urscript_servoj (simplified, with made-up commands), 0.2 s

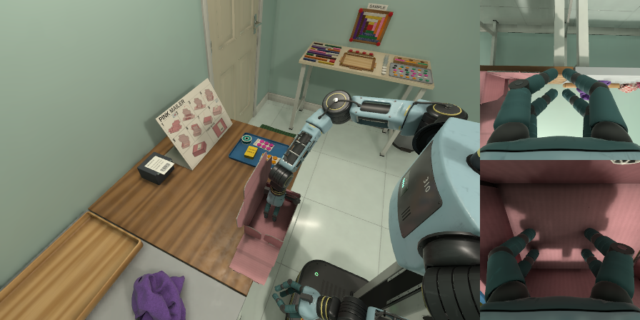R joints 81 18 -125 83 84 -52 -19, 438 -82 777, 0 0 -100, 0 100 0, 70, tips 19 -43 131, 19 43 131, -19 43 131, -19 -43 131. L joints -55 -1 -3 122 -15 -12 -76, 309 223 792, 82 1 -57, -2 100 0, 5, tips 19 11 131, 19 -11 131, -19 -11 131, -19 11 131. Torso joints 755. Base. Camera 343 461 1636, 29 -62 -72, -90 -43 0
right: servoj([1.4126, 0.3079, -2.1736, 1.4551, 1.4668, -0.9115, -0.3364])
right: rq_move(95)
right: set_thumb([0.019, -0.043, 0.131])
right: set_index([0.019, 0.043, 0.131])
right: set_middle([-0.019, 0.043, 0.131])
right: set_ring([-0.019, -0.043, 0.131])
left: servoj([-0.9647, -0.0111, -0.0477, 2.1275, -0.2633, -0.2062, -1.3314])
left: rq_move(243)
left: set_thumb([0.019, 0.011, 0.131])
left: set_index([0.019, -0.011, 0.131])
left: set_middle([-0.019, -0.011, 0.131])
left: set_ring([-0.019, 0.011, 0.131])
set_torso([0.755])
set_base([0.000, 0.000, 0.0000])

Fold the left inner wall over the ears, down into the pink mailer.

right: servoj([1.3944, 0.3032, -2.1778, 1.4356, 1.4642, -0.8974, -0.3427])
right: rq_move(101)
right: set_thumb([0.019, -0.041, 0.132])
right: set_index([0.019, 0.042, 0.131])
right: set_middle([-0.019, 0.042, 0.131])
right: set_ring([-0.019, -0.039, 0.131])
left: servoj([-0.9596, -0.0102, -0.0492, 2.1275, -0.2626, -0.2128, -1.3316])
left: rq_move(242)
left: set_ring([-0.019, 0.011, 0.130])
set_base([0.000, 0.000, 0.0001])
